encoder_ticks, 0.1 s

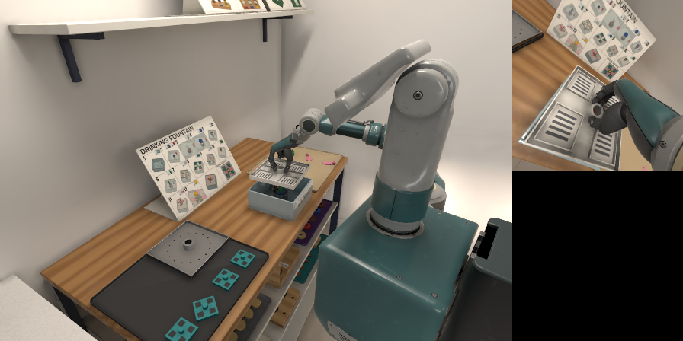R joints 85 77 -80 97 84 -60 9, 564 -372 1037, 0 0 -100, 98 21 0, 24, tips 15 28 124, 24 67 125, 6 68 125, -10 43 56, -22 41 51. Torso joints 705. Base. Camera -43 392 1565, 61 -63 -48, -73 -68 -3
3020,2922,1143,3147,3004,1370,2148,24,15,28,124,24,67,125,6,68,125,-10,43,56,-22,41,51,705,0,0,2048

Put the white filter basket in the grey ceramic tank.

3020,2922,1143,3147,3004,1370,2148,10,18,45,119,22,59,123,6,59,122,-10,43,56,-21,40,52,705,0,0,2048
